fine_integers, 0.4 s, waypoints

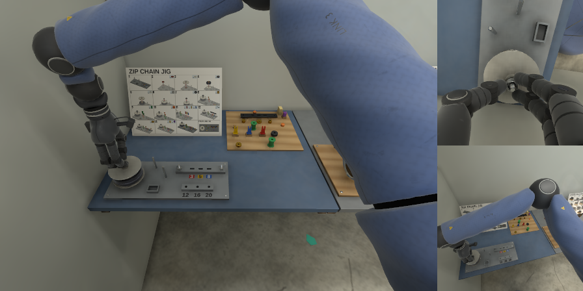R 621 280 112, -1 0 -100, -100 1 1, 9, tips 0 -17 176, 15 15 178, -15 14 178. Base. Head -5 43. Camera 139 -8 595, 73 -7 -68, -9 -100 0
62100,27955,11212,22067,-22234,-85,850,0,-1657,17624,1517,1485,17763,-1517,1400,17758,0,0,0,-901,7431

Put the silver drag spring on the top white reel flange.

62107,27886,11273,22071,-22239,-86,517,0,-1557,17624,1517,1385,17763,-1517,1300,17758,-10,9,0,-897,7457
